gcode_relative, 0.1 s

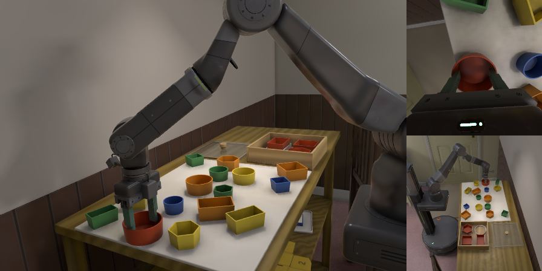R 595 293 861, 0 0 -100, 3 -100 0, 67. Base. Camera 70 786 1243, 54 -81 -24, -84 -54 -6

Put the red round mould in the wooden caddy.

G91 G1 X0.1 Y-0.2 Z6.9 A0.0 B0.0 C0.0 S68.2
